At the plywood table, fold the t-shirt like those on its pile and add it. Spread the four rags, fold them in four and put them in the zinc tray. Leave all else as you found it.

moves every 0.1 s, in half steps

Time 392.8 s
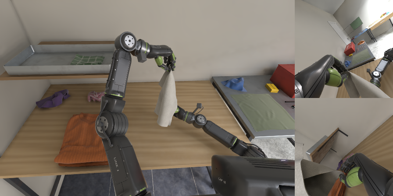C540 R524655411403488477477500597008t515537623i521559625m504560624r488561622l472562609e631675348 L528587401542590514415544471000t517456622i522442626m504445625r487450622l472448609e474607339

Rt502516494i500492498m500496499
Rt500501500i500501500m500501500
Rt500505499i500498500m500499500r500496500l500497500
Rt501511495i499493497m500497499
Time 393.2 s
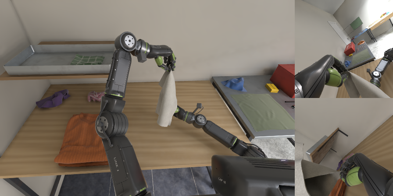C540 R524655411403488477477500597001t516542622i521557624m504558624r488558622l472559609e631675348 L528587401542590514415544471000t517456622i522442626m504445625r487450622l472448609e474607339

Rt502520491i499488496m500494498l500497500
Rt503521490i499487495m500494498r500498500
hold
Rt503520489i499486494m501495498r500498500l500498500
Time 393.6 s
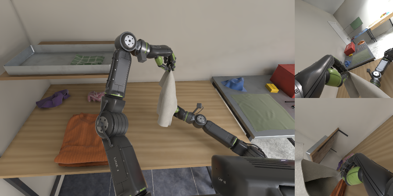C540 R524655411403488477477500597000t515546621i521556624m504555623r488554622l472557609e631675348 L528587401542590514415544471000t517456622i522442626m504445625r487450622l472448609e474607339

Rt503520490i499486495
hold
hold
Rt504521489i500485494m500494498r500499500l500499500
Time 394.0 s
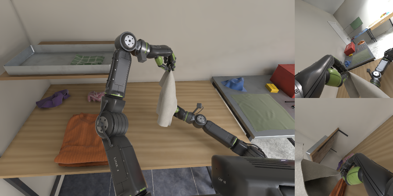C540 R524655411403488477477500597000t515546621i520556625m504554623r488553622l472555609e631675348 L528587401542590514415544471000t517456622i522442626m504445625r487450622l472448609e474607339

hold
hold
Rr500499500l501499500
hold
